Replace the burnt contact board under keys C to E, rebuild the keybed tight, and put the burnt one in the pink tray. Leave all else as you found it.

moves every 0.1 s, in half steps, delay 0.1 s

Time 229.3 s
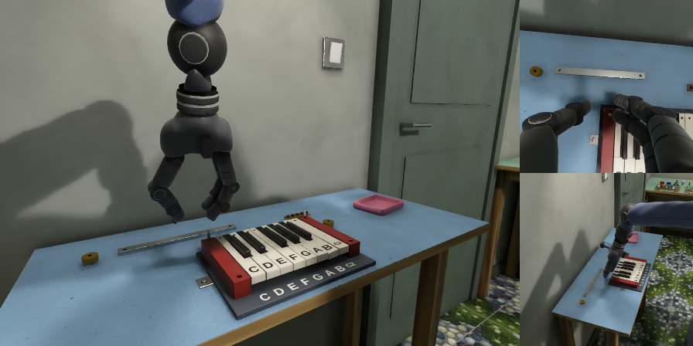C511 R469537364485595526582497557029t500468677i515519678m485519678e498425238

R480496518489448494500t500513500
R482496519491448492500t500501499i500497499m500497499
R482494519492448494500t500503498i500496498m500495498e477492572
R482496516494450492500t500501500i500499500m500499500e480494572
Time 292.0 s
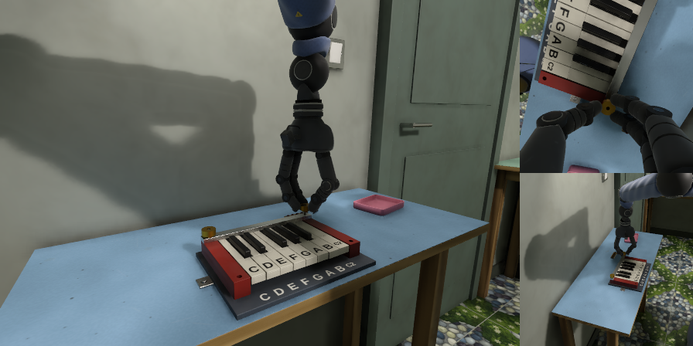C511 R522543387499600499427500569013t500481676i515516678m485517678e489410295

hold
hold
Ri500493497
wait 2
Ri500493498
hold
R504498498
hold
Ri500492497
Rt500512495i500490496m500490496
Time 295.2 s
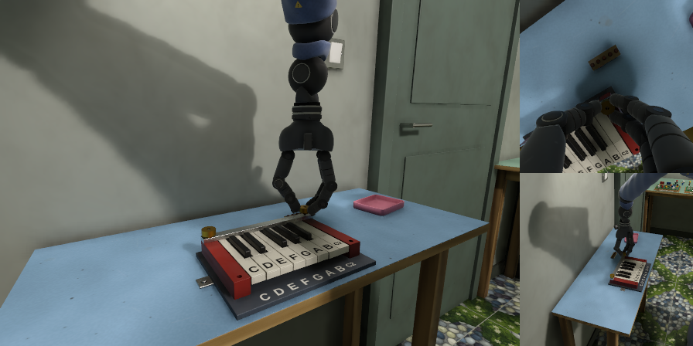C511 R521543387499600500593501465012t500481677i515514677m485515677e497388306

R505496497498594499500e511478524
R505498497498594499500
R505498497500596500500i500492497m500492497e513478526
R505496497500596500500
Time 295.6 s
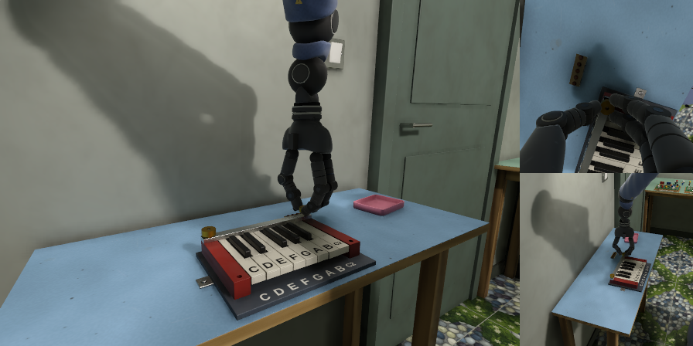C511 R521543387499600500547500412012t500480677i515514677m485515678e500382310

R505496497500596500500
R505498497500596500500e516480528
R505498497500596500500
R505496497500594500500
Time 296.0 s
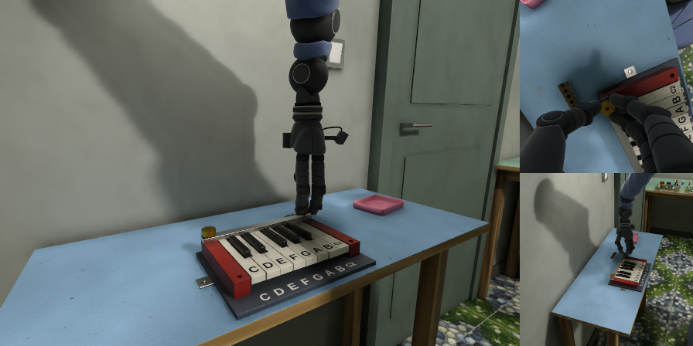C511 R521543387499600500485500401012t500481677i515514677m485515678e504376315

R505496497498594499500e517478530
R505498497498596499500
R505498497500596500500
R504496495500594500500e519482531
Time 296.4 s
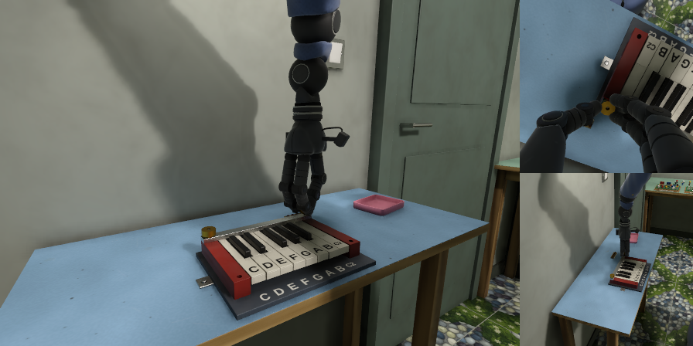C511 R522543387499600500423499436012t500481676i515515678m485516678e508370320

R504496495500596500500
R504498495500594500500t500510496i500494498m500493498
R504498495500594500500t500503499i500498499m500498499e521482535
R503498497500594500500t500499500i500501500m500501500
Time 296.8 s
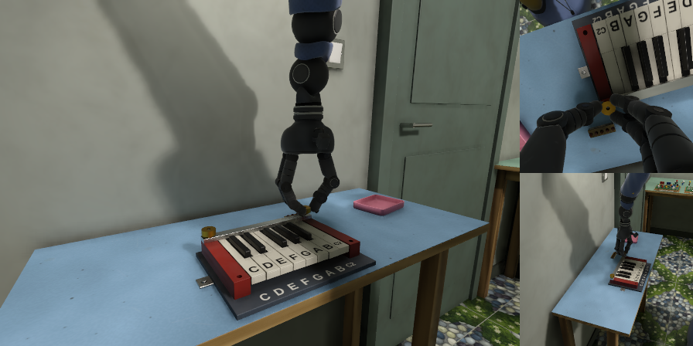C511 R522543387499600499401499512013t500481676i515516678m485517678e513365326

R503498497500562500500t500497500i500502500m500502500
R504498498500524500500t500496500i500503500m500503500
Rt500495500i500505500m500504500
Ri500507500m500505500
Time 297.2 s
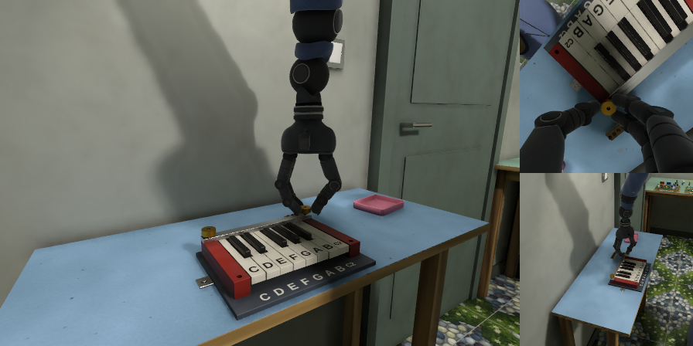C511 R522543387499600499405499531020t500477676i515519678m485520678e515363328

Ri500507500m500505500
R501496498500498500500i500504500m500503500
R501494498500468500500t500499500i500501500m500501500
R501494498502428501500
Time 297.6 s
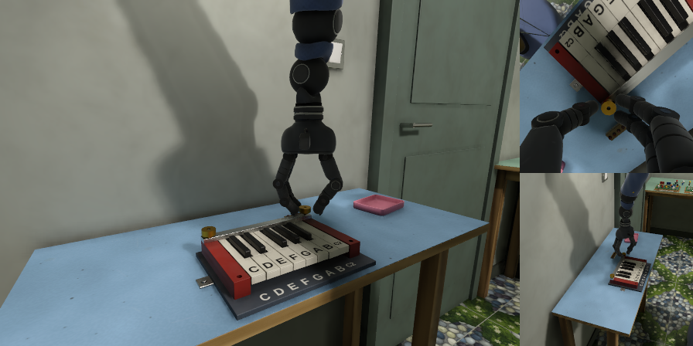C511 R522543387499600499402500521027t500475677i515525678m485525678e514364327

R502494501502410501500e478524482
R502494501500406500500
R502494501500406500500
R502494501500406500500
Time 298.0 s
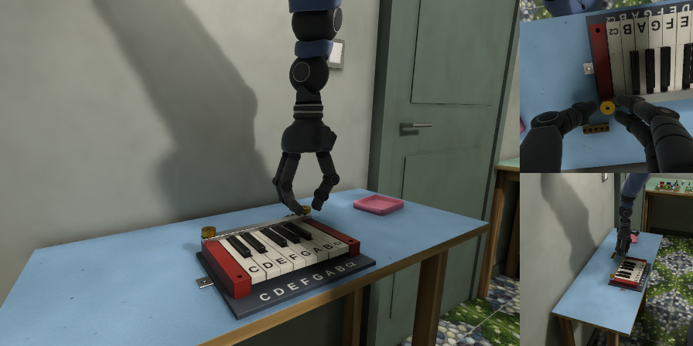C511 R522542387499600500412499452028t500474677i515525678m485525678e510368321

R502492501500406500500e481526485
R501494498500406500500e482526488
R501496498500406500500
R501496498500406500500
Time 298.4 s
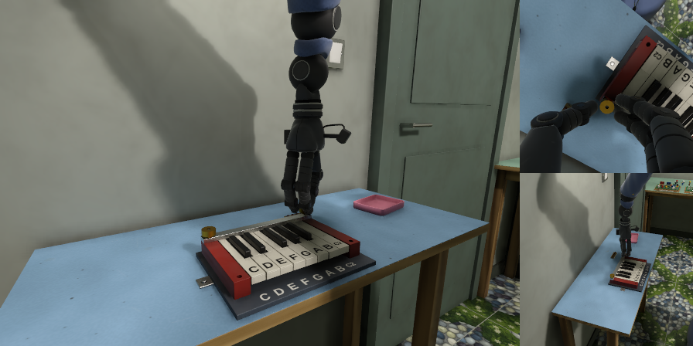C511 R521542387499600500466500406028t500474677i515525678m485525678e505373315

R500496500500406500500
R500496500500406500500e483530489
R501498498500406500500
R503498500500406500500
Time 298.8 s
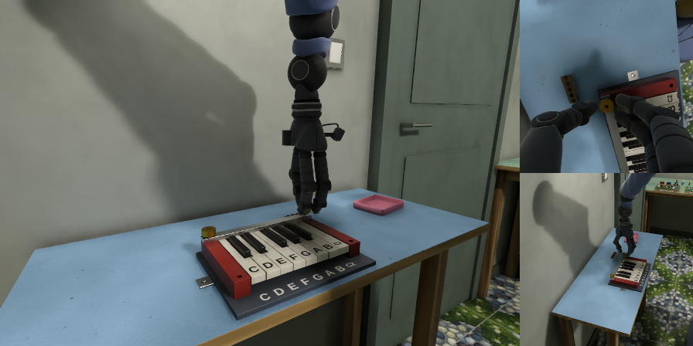C511 R521542387499600500537500407028t500474677i515525678m485525678e502379310

R503496500500406500500
R501496498499406502500e485530490
R501498496499406502500
R501498498500406500500e485530490
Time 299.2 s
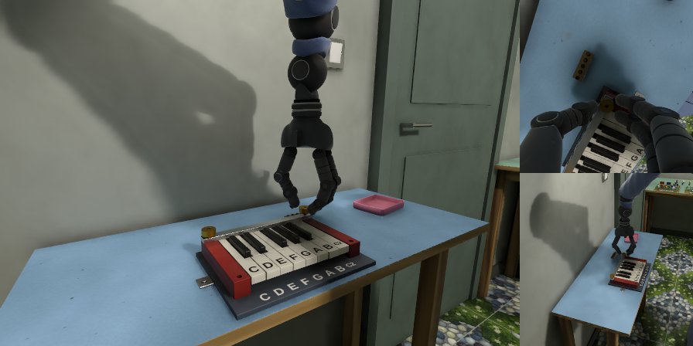C511 R521542387499600500589501455028t500474677i515525678m485525678e498386306

R501496498500406500500
R503498497500406500500
R504498498500406500500
R504498498500406500500e489530494
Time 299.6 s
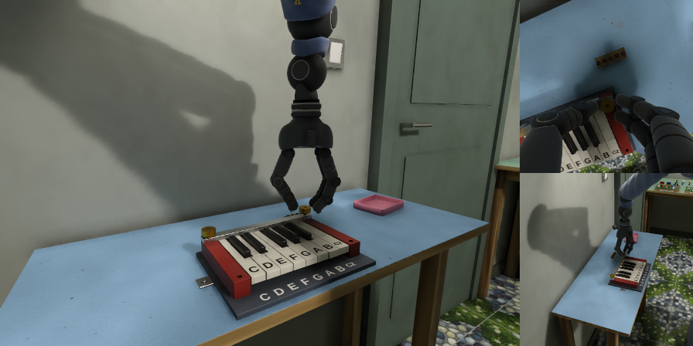C511 R521542387500600500597500526028t500474677i515525678m485525678e495392302

R504496498500406500500
R503496497499406502500
R503498497499406502500
R504498498500406500500e489532494
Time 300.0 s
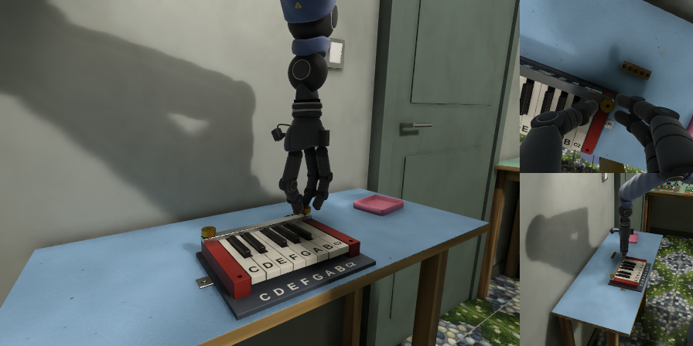C511 R521542387499600500555501584028t500474677i515524678m485525678e493398299

R503498500500406500500
R504500498500406500500
R504500498500406500500e489534494
R504500501500406500500t500503500i500497500m500496500
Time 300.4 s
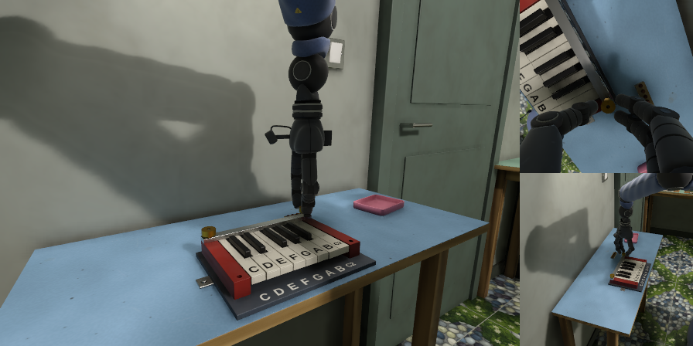C511 R522543387499600500486500599028t500474677i515524678m485525678e491405296

R503500500500406500500t500505500i500495500m500495500
R503500500500408500500m500495500e493530499
R504498498500432500500t500505500i500495500m500494500
R504498498500468500500t500505500i500495500m500495500
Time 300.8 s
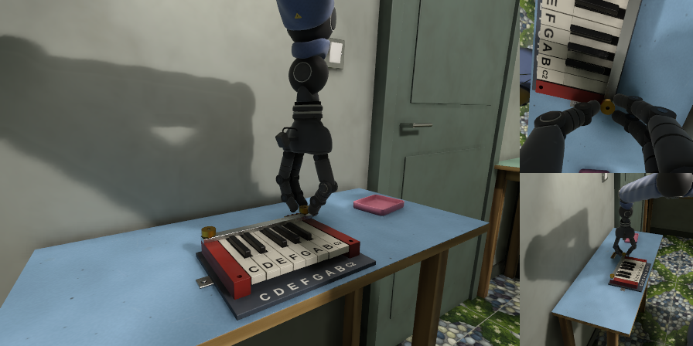C511 R522543387499600500429499571018t500479677i515520678m485520678e489410294

Rt500499500i500495500m500499500
Rt500501499i500499500m500498499
Rt500508497i500495498m500493497
R503498500500526500500t500515494i500491496m500488495
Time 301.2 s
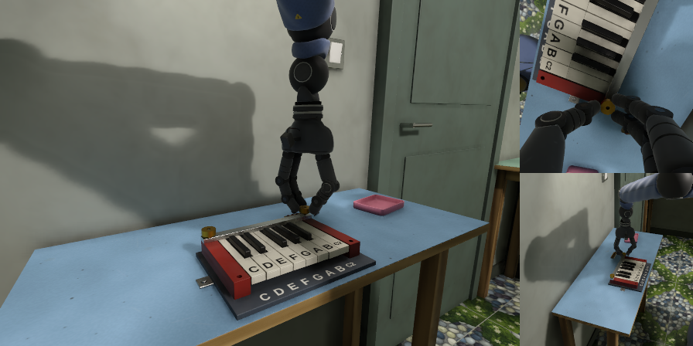C511 R522543387499600500429499570015t500480676i515517678m485519678e489410294

R501496498500566500500t500519493i500488495m500485495
R501496498499588502500t500517493m500486495e506474518
R501496498499592502500
R503496500500594500500
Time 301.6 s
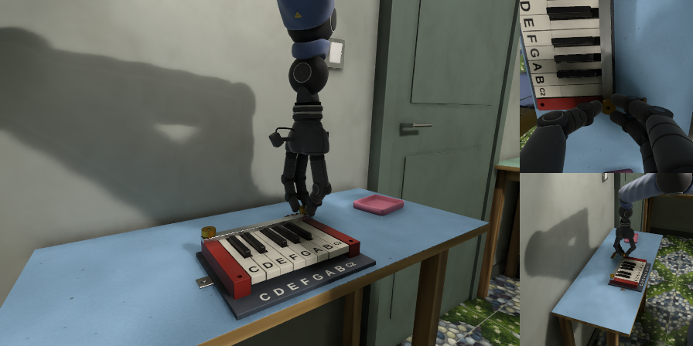C511 R522543386499600499486501599012t500482676i515517677m485517678e491405297

R502496501501596498500i500488495e507478513
R503496500502594501500
R503496500502594501500
R503496500500594500500e507476516
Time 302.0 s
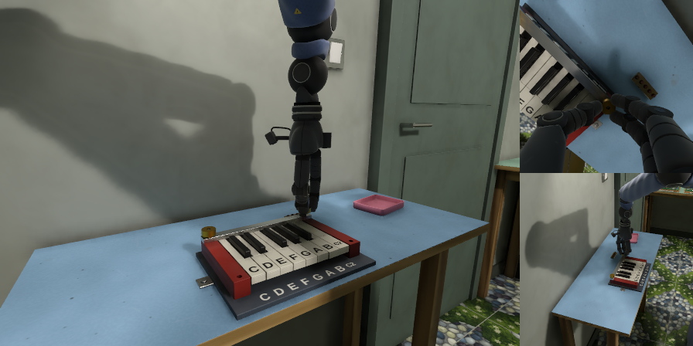C511 R521543387499600500548501588012t500482676i515516677m485516678e492400299

R504494501500594500500
R504494501500594500500
R506496499501594498500e510478519
R506496499501594498500
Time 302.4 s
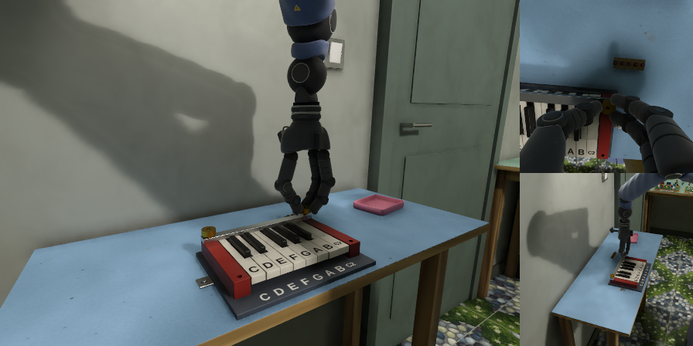C511 R521543387499600499597501525012t500482676i515516677m485516678e495393303

R506494499500596500500
R506494499500596500500
R507496498500594500500e511476522
R507494498501594498500
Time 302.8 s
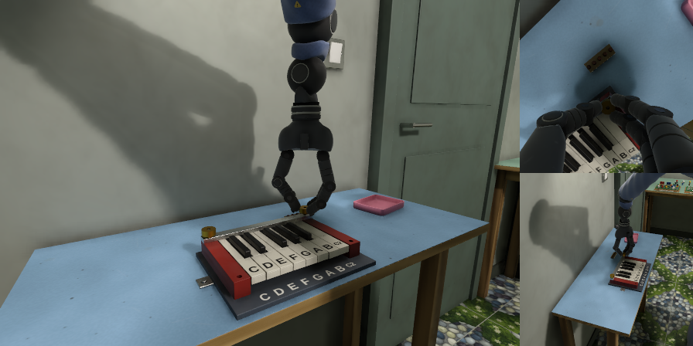C511 R521543387499600499593501463012t500481676i515516677m485516677e498387307

R507494498501594498500
R505496497500594500500e514478524
R505496497500594500500i500490496m500489496
R507494498500596500500
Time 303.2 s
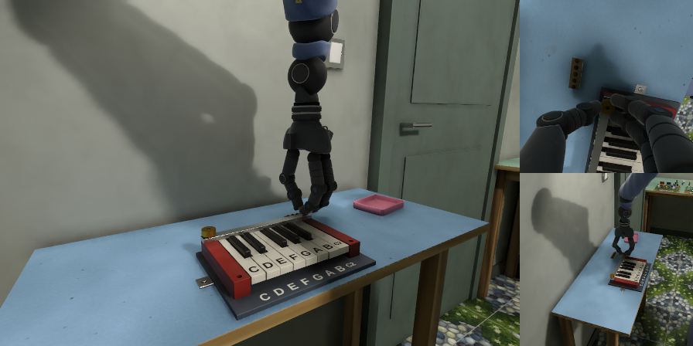C511 R521543388499600500536500407012t500481676i515516677m485516677e501381311

R505494497500596500500e516476528
R505496497500594500500
R505496497500594500500
R504494495498594499500e517480527
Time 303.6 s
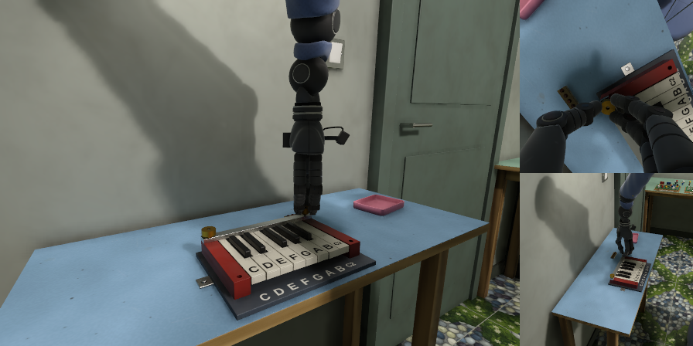C511 R521543388499600500465500406012t500481676i515516677m485516678e505375316

R504494495498594499500
R504496495500592500500e517480530
R504496495500594500500
R504494495500596500500
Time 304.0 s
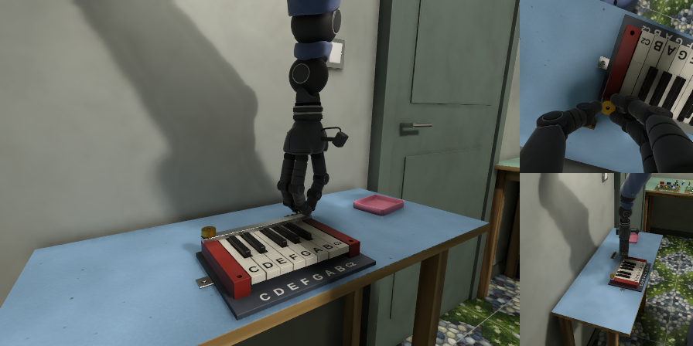C511 R522543387499600500412499453012t500482676i515516677m485516678e509369321

R503496497500596500500t500515493i500491496m500490496e520482532
R503496497500594500500t500507497i500496498m500495498
R503494497500594500500t500499500i500500499m500501500
R503494497500576500500t500498500i500501500m500501500
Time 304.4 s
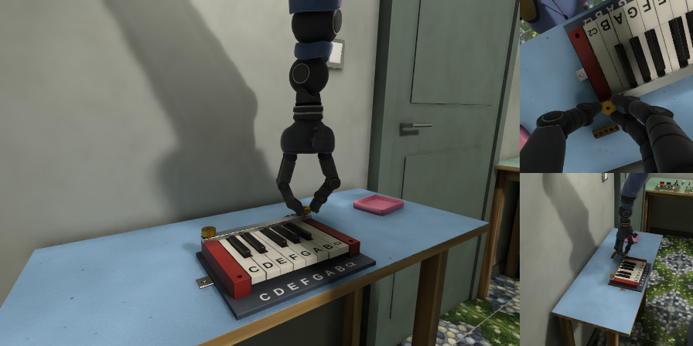C511 R522543387499600500401499515014t500481676i515517677m485517678e514364326

R503496497500536500500t500497500i500503500m500502500
R501496498500510500500t500496500i500504500m500503500
Rt500495500i500506500m500505499
Ri500505501m500505500
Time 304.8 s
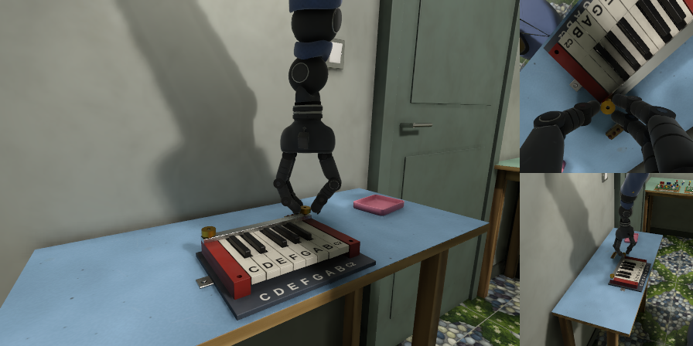C511 R522543387500600500405500531023t500476676i515522677m485521678e515363327

hold
R504498498500480500500e495508506
R503496500500444500500
R503494500500416500500
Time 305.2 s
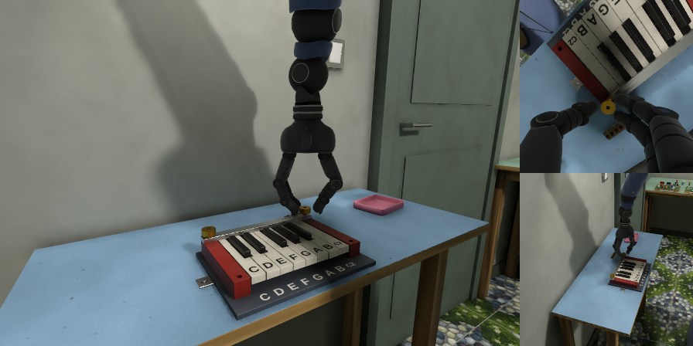C511 R522543387500600500401500512027t500475676i515524678m485524678e514364326

R503494500500406500500
R500494500499406502500e479528485
R502496501499406502500
R504496501500406500500
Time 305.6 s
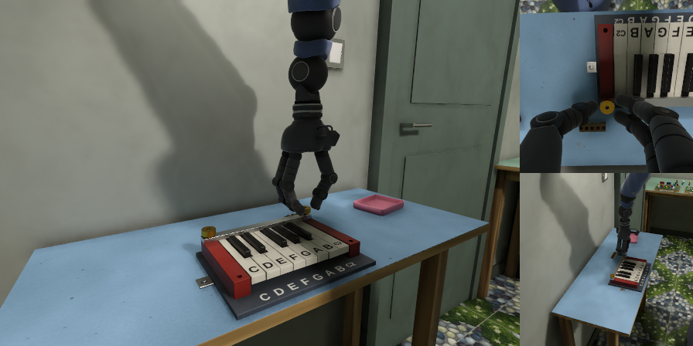C511 R522542387499600499423499436027t500475676i515524678m485524678e509369320

R503494500500406500500e480528484
R498494499500406500500
R500496500500406500500
R501496498499406502500e480532486
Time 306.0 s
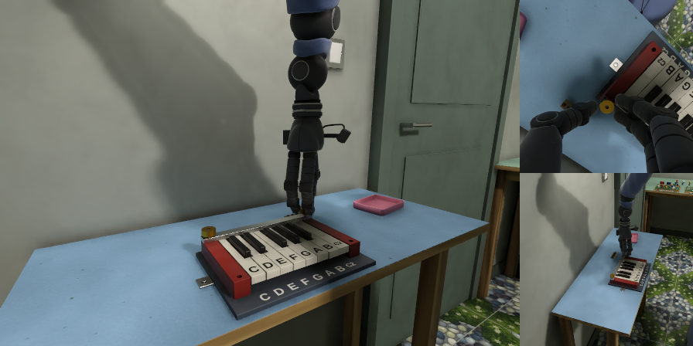C511 R521542387500600500485500401027t500475676i515524678m485524678e505374314

R501498498499406502500
R501498498500406500500e482530488
R503496500500406500500
R501496498499406502500
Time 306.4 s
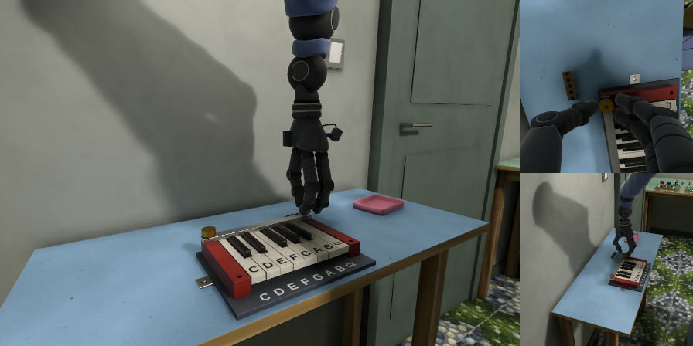C511 R521542387500600500555500416027t500475676i515524678m485524678e501380310

R501498498500406500500
R501498498502406501500e484532485
R501498498500406500500
R501496498500406500500
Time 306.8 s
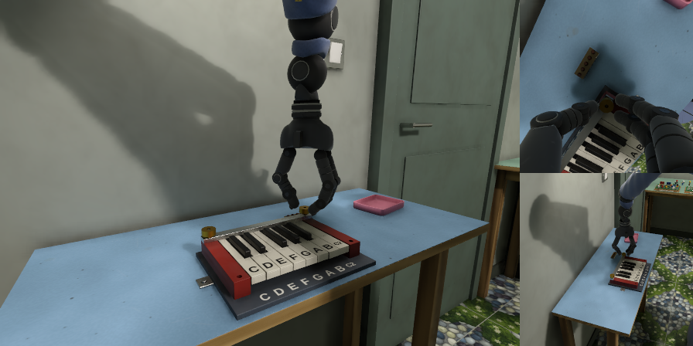C511 R521542387500600500594500465027t500475676i515524678m485524678e498387305

R503496497499406502500e485532490
R503498497499406502500
R504498498500406500500e488534496
R504498498500406500500
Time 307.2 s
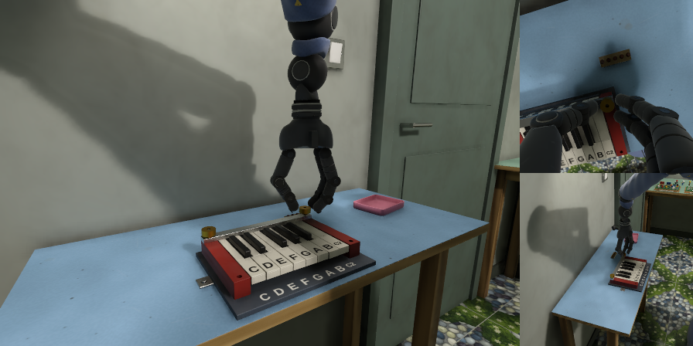C511 R521542387499600500593501536027t500475676i515524678m485524678e495393302

R504496498500406500500
R504496498500406500500e489530494
R503498497500406500500
R503498500500406500500
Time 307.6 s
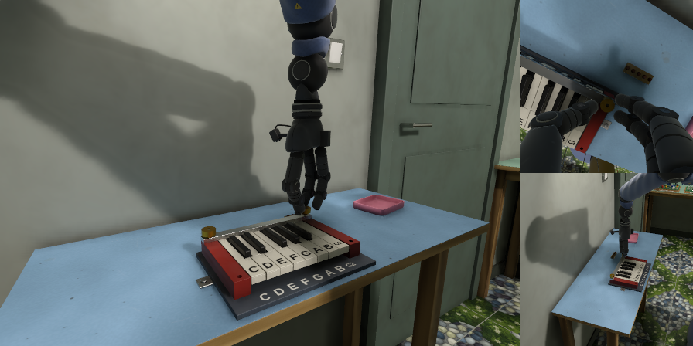C511 R521542387499600500538500593027t500475676i515524678m485524678e492399298

R503500500500406500500e491532498
R504500498499404502500
R504500498499404502500
R506500499500406500500t500504500i500495500m500495500
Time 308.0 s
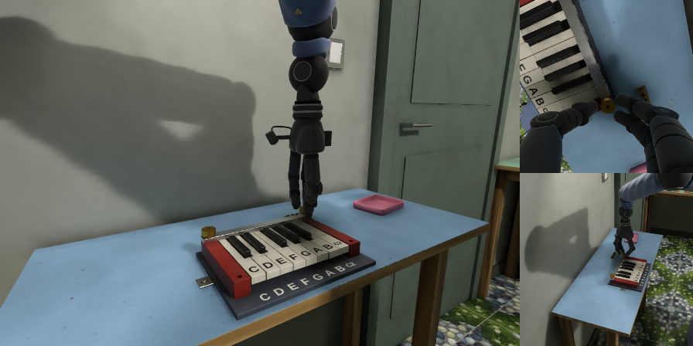C511 R522543387499600500475500597027t500475676i515524678m485524678e491406296

R503500500500408500500e491532495
R503498500500418500500i500495500m500495500
R503498500500454500500t500504501i500495500m500495500
R504498498500486500500t500504501i500495500m500495500
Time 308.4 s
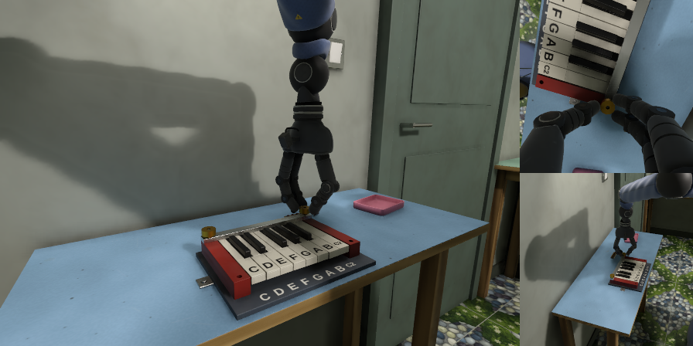C511 R522543387499600500427499568017t500479677i515519678m485519678e489411295

Rt500499500i500498500m500500499
Rt500504498i500496498m500496498
R501498498500512500500t500510495i500491496m500491496
R501498498500548500500t500517493i500486494m500486495e502488510
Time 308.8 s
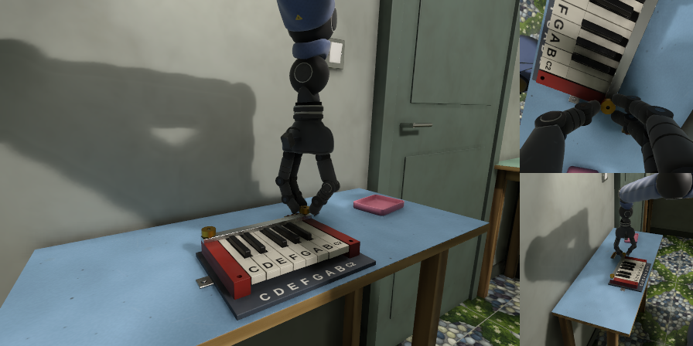C511 R522544387499600500433500574015t500480676i515517678m485518677e489411295

R503496497500580500500t500513495i500490496m500489496
R501496498500594500500m500491497
R501496498500596500500t500513495i500489496m500490497e506476512
R501494498502594501500t500515494i500488496m500489496
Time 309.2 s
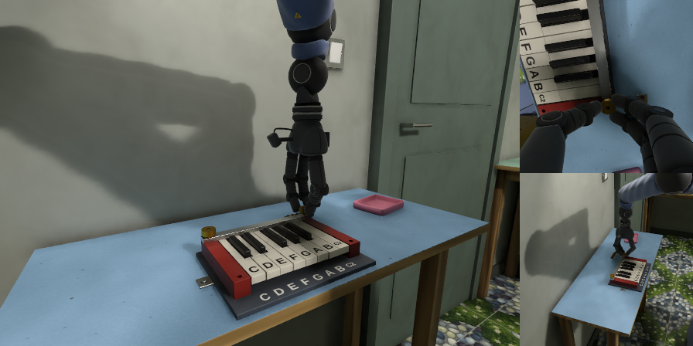C511 R522543387499600500497500600013t500481676i515517677m485516677e491405297

R503496500502594501500
R503496500500594500500t500514494m500488496e508476519
R503496500500596500500i500488495m500489496
R504496501500596500500
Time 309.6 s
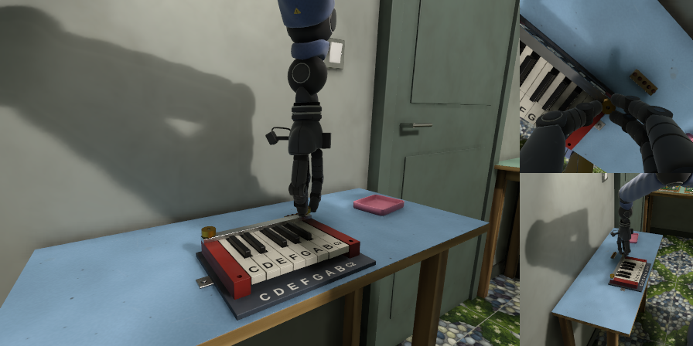C511 R521544387499600500557501582012t500481676i515516678m485516677e493398300

R503494500500594500500e509476518
R503496500500594500500
R506496499502594501500
R506494499503594500500e512478520
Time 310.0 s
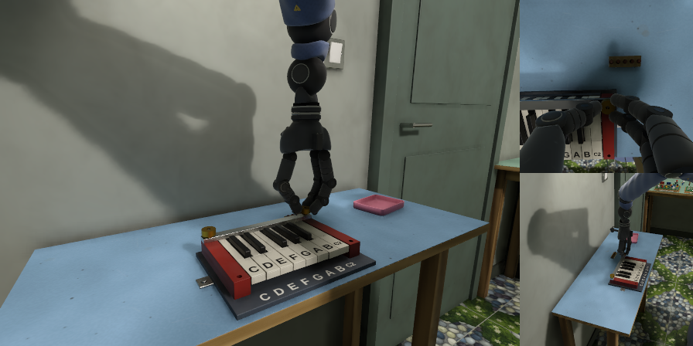C511 R521543387499600499597501524012t500481676i515516677m485515677e495393303

R506496499500596500500
R506496499500594500500
R506494499500594500500e512478520
R504494498500596500500
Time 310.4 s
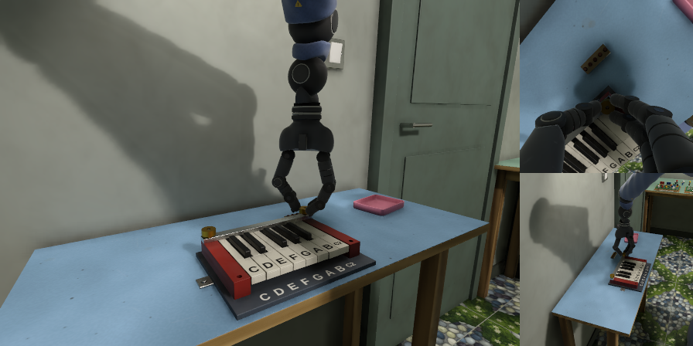C511 R521543387498600500584501445012t500481676i515515677m485515677e498386307

R506496499500596500500e513478526
R506496499500596497500
R505494497500594497500
R505494497500594500500e517476527
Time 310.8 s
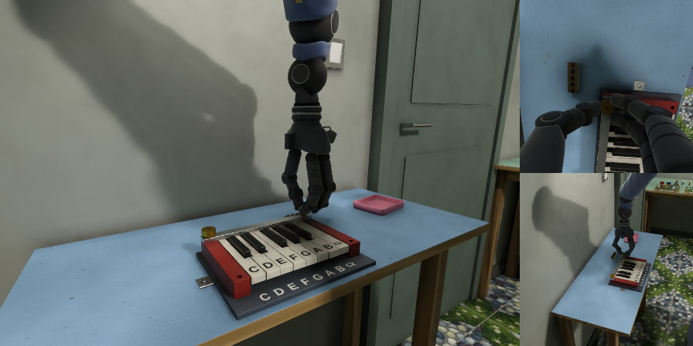C511 R521543388499600500526500403012t500481676i515515677m485515677e501380311

R505496497500596500500
R507494498500594500500
R505494497500594500500e517478530
R505496497500594500500
